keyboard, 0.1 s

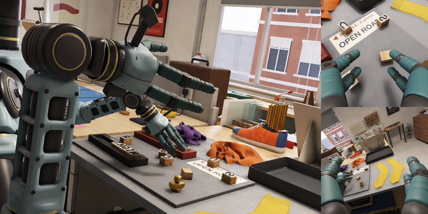R 36 61 610, 74 12 66, 59 37 -72, 112, tips 19 -66 131, 19 66 131, -19 66 131, -19 -66 131. L 103 356 1185, 72 69 1, 0 2 -100, 51, tips 19 34 131, 19 -34 131, -19 -34 131, -19 34 131. Base. Camera 458, 2 19 98, 99 -13 0

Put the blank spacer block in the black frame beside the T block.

L> d10 f5 s6 q2
